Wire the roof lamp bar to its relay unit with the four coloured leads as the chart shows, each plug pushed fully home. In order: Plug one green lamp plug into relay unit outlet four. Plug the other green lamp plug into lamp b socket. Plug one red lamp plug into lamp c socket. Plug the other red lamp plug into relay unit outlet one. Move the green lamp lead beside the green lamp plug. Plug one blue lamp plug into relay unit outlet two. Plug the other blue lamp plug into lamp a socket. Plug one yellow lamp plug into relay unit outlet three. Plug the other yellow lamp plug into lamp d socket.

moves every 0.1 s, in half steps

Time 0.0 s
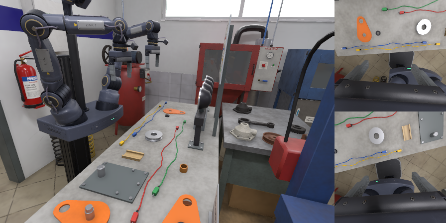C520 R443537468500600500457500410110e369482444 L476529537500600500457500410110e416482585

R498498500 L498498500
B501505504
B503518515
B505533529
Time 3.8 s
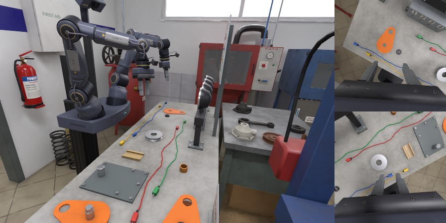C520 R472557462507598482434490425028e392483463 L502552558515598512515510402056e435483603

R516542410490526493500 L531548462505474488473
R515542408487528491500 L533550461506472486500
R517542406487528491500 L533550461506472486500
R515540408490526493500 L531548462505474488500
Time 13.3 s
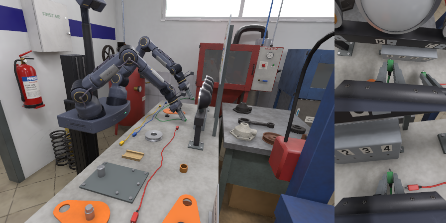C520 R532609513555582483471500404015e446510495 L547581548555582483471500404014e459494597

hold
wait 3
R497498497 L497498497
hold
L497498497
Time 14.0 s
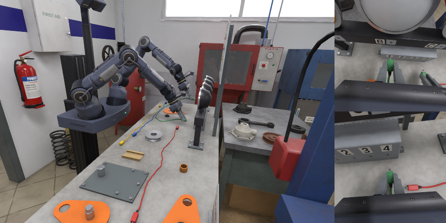C520 R532608513555582483471500404015e446510495 L547581547555582483471500404014e459494596

hold
hold
hold
R503500497 L501498498
R509500495 L510498497
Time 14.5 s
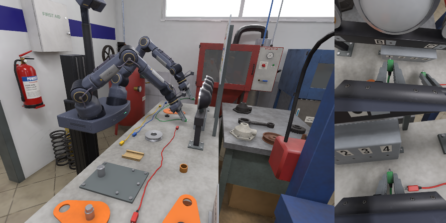C520 R533609512555582483471500404015e447510495 L548581547555582483471500404014e459494596

R517500495 L517498495
R523500493 L521498494
R525500493500498500500 L522498496
R523498493 L522498496
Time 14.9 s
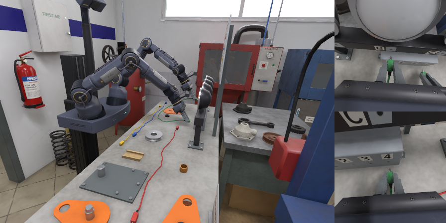C520 R538609511555582484472500404015e449513493 L553581546555582483471500404014e462497595

R519498494 L519498494499498498500
R517498495 L517498493
R517498495 L515498494
R515498494 L515496494
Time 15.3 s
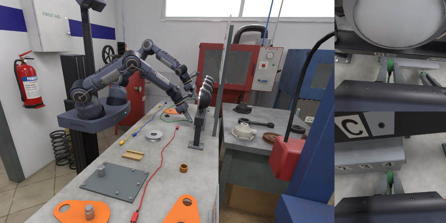C520 R543609510555582484472500404015e451516492 L557581545555582484472500404014e465499594

R513498494 L515498494
R517500493 L517498493
R521500492 L519498494
R524500491 L523498493
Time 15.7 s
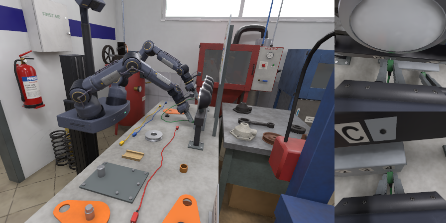C520 R544609510554583484472500404015e452519491 L559581544554583484472500404014e467501593

R526500490 L525498493
R523500491 L519498494
L519498494499500496500
hold
hold
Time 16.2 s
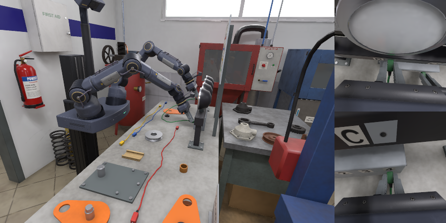C520 R545609510553583484472500404015e453520491 L560581544554583484472500404014e469502592

R519500493 L515498494
R513500494 L511498495
R507500496 L505498496e498500507
R501498496 L501498498
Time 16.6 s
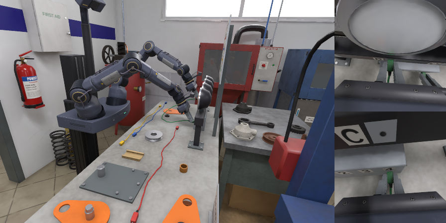C520 R545609510554583484472500404015e453519491 L560581544554582484472500404014e468502593

R497498497 L496498499
R493498498 L494498500
L491496498
R493498498
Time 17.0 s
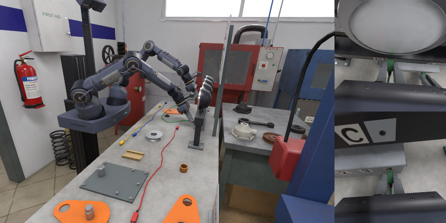C520 R545609510555582484472500404015e452518492 L560581544556582484472500404014e467501594

hold
hold
R493498498500500500514 L494496500501500502514
R495498497
hold
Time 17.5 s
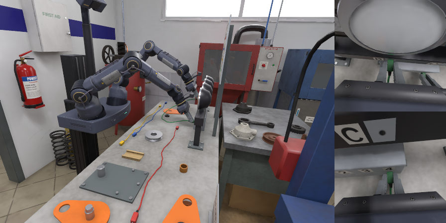C520 R545609510555582484472500404019e452518492 L560581544555582484472500404014e467501594

L493496498
R496498501 L498498499
hold
hold
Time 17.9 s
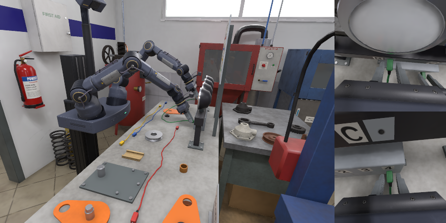C520 R544609510555582484472500404029e452518492 L559581544555582484472500404028e467501594

hold
R492492500 L492494500
R484482503 L486488502
R470470503500502500500 L478478504
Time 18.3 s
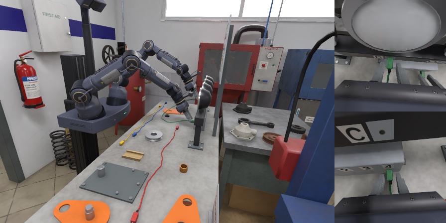C520 R542606510555582484472500404029e451516492 L558579544555582484472500404028e466500594

R458460500500504500500 L473472506
R446452486500506500500 L464474506500498500500
R435446471500510500500 L457478504499496498500
R429444456500516500500e446442472 L446488501499492498500
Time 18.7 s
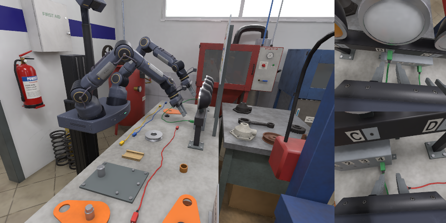C520 R530596506554582481466500406029e442504490 L550575546556582485474500403028e460495596

R424442447500518500500 L435496498500486500500
R425444441500518500500 L428500496500484500500
R430450439501520502500 L428502496500484500500
R443464425501522502500 L433506492501482502500
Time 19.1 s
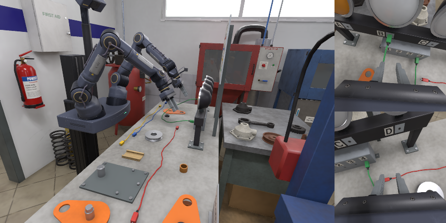C520 R514584494551582473453501412029e427492484 L535575545557582491486499401028e450488594

R453480409498522501500 L440508488502480501500
R464496398498524501500 L456510477502478499500
R472502396500524500500 L473510470500476500500
R473506391500524500500 L485514463500474500500
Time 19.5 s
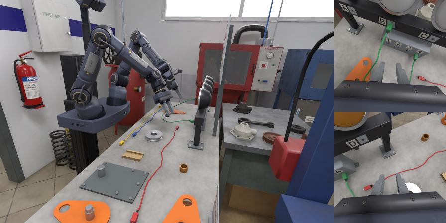C520 R507584471545582465438500422029e420489477 L527578540558582502503500400028e447486587

R473504391500524500500 L490514459500474500500
R473504393500524500500 L490514459500476500500
R473506391500524500500 L490514459500474500500
R474506395500524500500 L493514460500474500500
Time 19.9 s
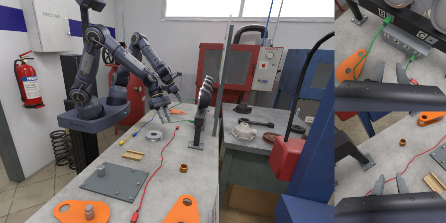C520 R501586447538582457425501434029e417489471 L525581531556582513523500403028e449489574

R474504395498524501500 L493514460500476500500
R472504394498524501500e499512467 L490514459500476500500e517526449
R472504394500524500500 L490514459500474500500
R473504393500524500500 L492514459500474500500
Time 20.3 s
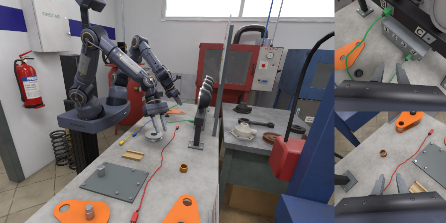C520 R496587427531582452415500447029e416491464 L524584523553582523539500408028e452494563

R473504393500524500500 L492514459500474500500
R472506396500524500500 L491514461500476500500
R472504396498524501500 L491514461500476500500
R472504396498524501500 L491512461499476498500
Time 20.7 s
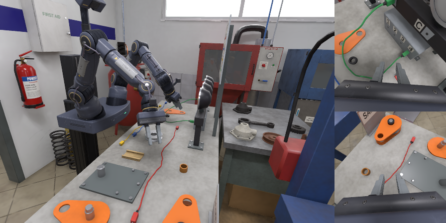C520 R489588400519582446406500466029e418495457 L522588512547582534558501419028e454501550

R473506398499522498500 L491514461499476498500
R472504396499522498500 L489516463500474500500
R475504397498524501500 L490518465500474500500
R476504401498524501500 L492522471500476500500
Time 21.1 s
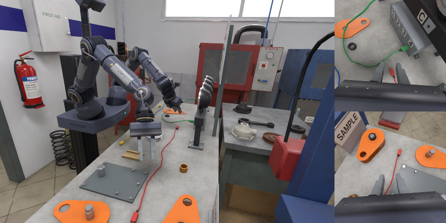C520 R484590377510582444401500483029e421501449 L520592504539582542573500431028e455511540

R474506401500524500500 L493526475498476501500
R478514409500522500500 L491528477498476501500
R484526421498522499500 L492528479500476500500
R490538436498522499500 L494526481500476500500
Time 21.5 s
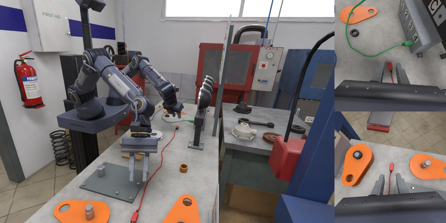C520 R479595357500582443400500500029e425513440 L518598498530582549584501446028e457522532

R493542448498520501500 L493524481500476500500
R496534466500516500500 L494518487499482498500
R498522480499510498500 L496512493499490498500
R498508492 L496504499500496500500
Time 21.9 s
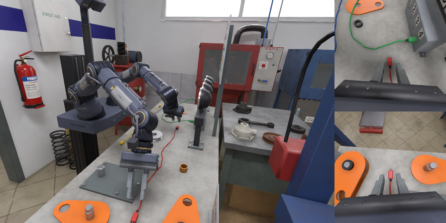C520 R479602350494582443401500511029e430524435 L517602495525582552590500456028e458532527

L497500503
hold
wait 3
R499496504 L499498504
R502496506 L502498506
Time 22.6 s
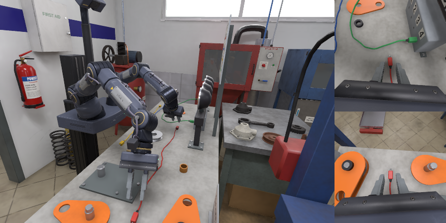C520 R479602350494582443401500510029e430525435 L517602495525582552590500456028e459533527

hold
hold
hold
R498506499500504500500 L500506506500496500500
R496514495500506500500 L501516510500494500500
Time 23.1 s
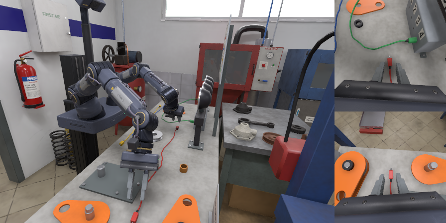C520 R479603350494582443401500512029e431526435 L518602496524582552590500457028e459533527

R495526489500508500500 L504528515500490500500
R496534485500510500500 L504536520500486500500
R496538487498510501500 L504540520500486500500
R497536490498506501500 L504536515499490498500
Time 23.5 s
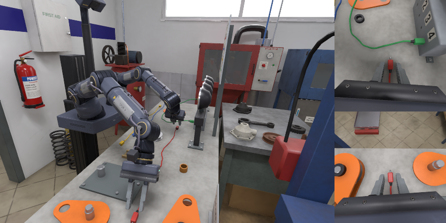C520 R479609347490582444402500518029e434534433 L519609499520582554594501465028e462539527

R496530493500504500500 L501532512499494498500
R497524497 L500526506
R498518501 L499518504
R499510502 L499512504
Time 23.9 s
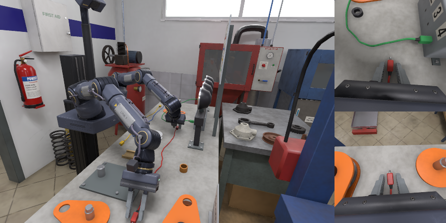C520 R478616345488582444402500520029e435540432 L520616500518582555595500468028e463542526

hold
hold
R497498503500500500471 L497498503500500500471
hold
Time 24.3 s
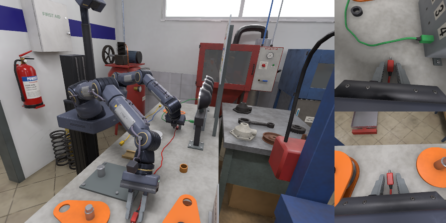C520 R478617345488582444402500520029e435540432 L520617500518582555595500468028e463543526

hold
R499496502 L499498502
hold
hold
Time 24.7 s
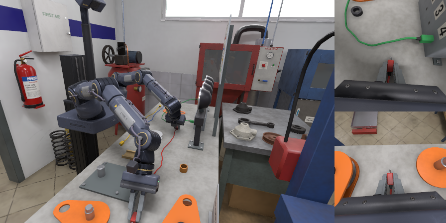C520 R478617345488582444402500520015e435540432 L520617500518581555595500468014e463543526

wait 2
R499488502 L499488502
R497474505e491488498 L498476501498502501500
R496456509500496500500 L495456497498504501500
R493440512500492500500 L494442495500508500500
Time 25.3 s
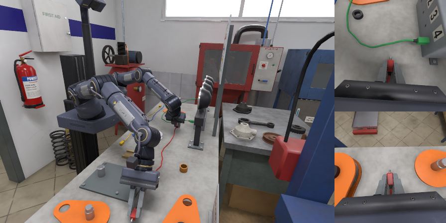C520 R478614345489582444402500520015e433536432 L520614500519582554594500467014e462539527

R495422518500486500500 L496424495500514500500
R495412526500482500500 L499414496500518500500
R497416540500478500500 L501418502500522500500
R505422555500474500500 L503424510500526500500e487438527
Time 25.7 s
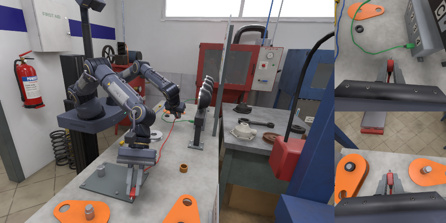C520 R477595351497582443400500506015e427519436 L520595498526582551589500455014e458527529

R512436571500474500500 L506438521500526500500e492438536
R520450584500476500500 L510450528500526500500
R526460590500476500500 L512460534500526500500
R528466596500474500500 L512464540500526500500
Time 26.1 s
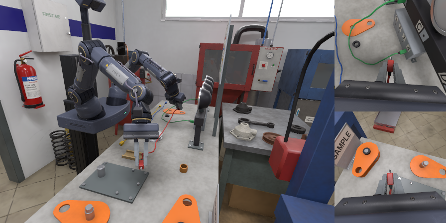C520 R482584368508582443401500486015e420504445 L522584504536582545578500437014e456513538

R528466598500474500500 L512468542500526500500
R529466600502474499500 L512468540500526500500
R529468600502476499500e476472524 L512468540500526500500
R531466599500476500500 L512466540500526500500
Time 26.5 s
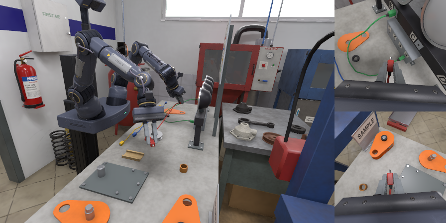C520 R489577389519582446406500467015e414495453 L525577512544582537564501423014e454502549

R531466599500476500500 L514466540500526500500
R531470601500474500500 L514470540500526500500
R531476601501474502500 L512476542500526500500
R531480601501476502500 L512480542498524501500
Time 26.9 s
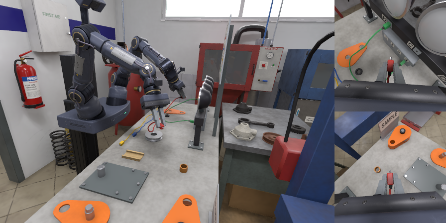C520 R495571408528582450413500451015e410490458 L528571519550582529549501413014e452494561

R536488602500478500500 L514486540498522501500
R538494602499480498500 L516494541500520500500
R538498604502480499500 L516500541500522500500
R538500604502480499500 L514502542500522500500
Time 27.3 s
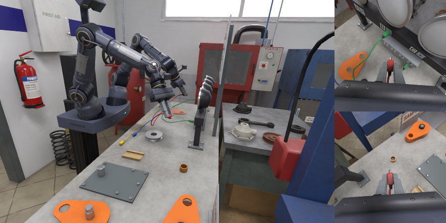C520 R504569430536582455422500437015e412489464 L532569528554582519533500406014e451491572

R538502602500480500500 L514500540499520498500
R539502601500480500500 L514500540500520500500
R539502599500480500500 L514502540500520500500
R538502602500480500500e533510520 L516504541500520500500
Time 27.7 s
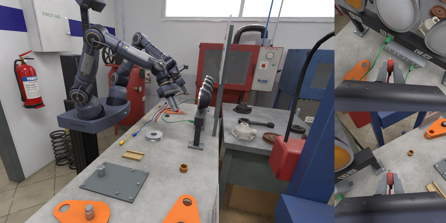C520 R514570455543582462434500425015e418490469 L536570538557582509516500401014e451489581

R538502602500480500500 L515502539500520500500
R538504604502478499500 L514502540500520500500
R537504600502480499500 L514502540500520500500
R538502602499480498500 L514502540500520500500
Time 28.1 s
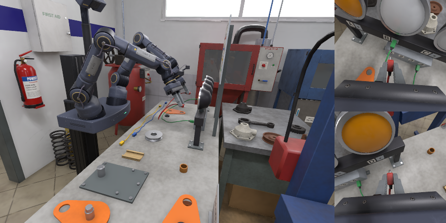C520 R523571478548582470446500416015e425492475 L540571547558582501500501400014e450488590

R537502600499480498500 L514502540498520501500
R537502600500480500500 L513502538498520501500
R536502596500480500500 L513508538500520500500
R531504587501482498500 L511516532500518500500
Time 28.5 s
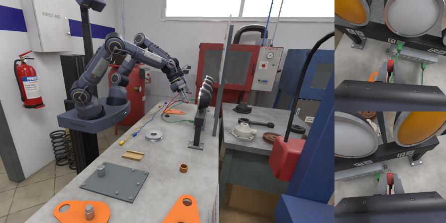C520 R532572499552582476459500409015e434497484 L543572555557582491485500401014e451489598

R524508568502484499500 L507534525500516500500
R519512551500486500500 L505552517500512500500
R512516528500490500500 L505572509499508498500
R506516513 L503588503499506498500
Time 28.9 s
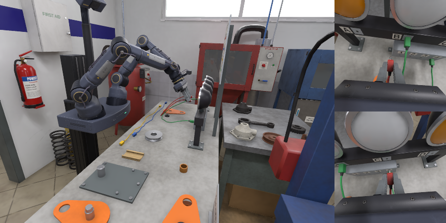C520 R537575511554582482469500405015e439501488 L545584559556582486475500403014e456492600

R505516503501496498500 L500590494500506500500
R504518499499496498500 L498584486
R503518495500498500500 L495568476500502500500e536526450
R503514497500498500500 L495556468e528524444
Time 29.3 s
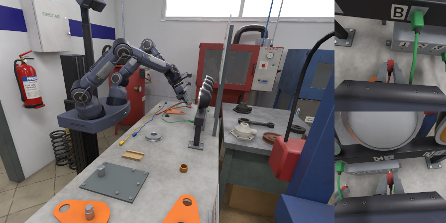C520 R538579512555582483471500404015e440503489 L546601558555582484473500404014e464498592

R503510497 L494534466e517516445
R501508498 L494518464
R501504498 L494510473
R501502498 L495506483
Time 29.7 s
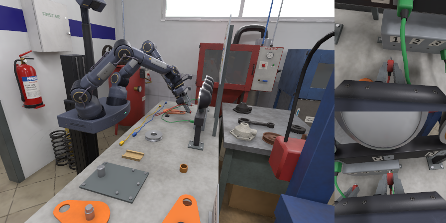C520 R540581511555582484472500404015e441504489 L545609550555582484472500404014e466500581

L497500490
hold
L498498499
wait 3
R495500497 L496498499
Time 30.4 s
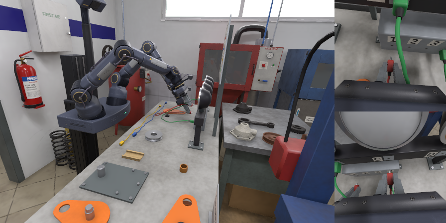C520 R540582511555582484472500404015e442504489 L545609549555582484472500404014e466501580

L495498497
hold
R498498499 L498500499502500499500
hold
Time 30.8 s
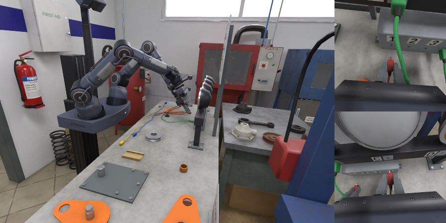C520 R540582511555582484472500404015e441504488 L545609548555582484472500404014e466501579

hold
hold
R504498499 L503498497
R510498497 L510498497
R517500495 L517498495
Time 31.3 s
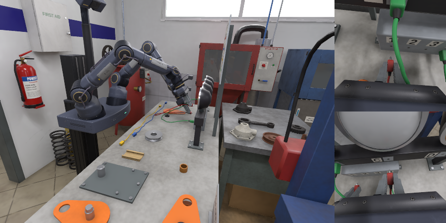C520 R541582510555582484472500404015e442505489 L546609548555582484472500404014e467501579

R521500494 L523498493
R521498492 L521500494
R519498493 L519500493
R517498493 L517498493
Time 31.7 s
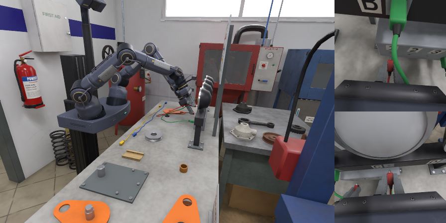C520 R546582509555582484472500404015e445508489 L551609547555582484472500404014e470504582

R515498496 L517496495
R515498496 L515498496
R515498496 L515500496
R518498491 L519498493
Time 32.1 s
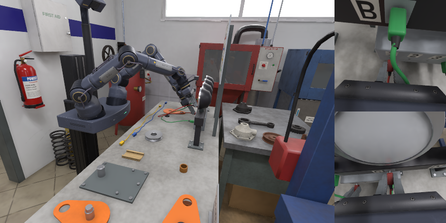C520 R549582509555582484472500404015e448511489 L553609546556582484472500404014e472506583

R522498490 L524498491
R524498491 L525498493
R523498491 L525498493
hold
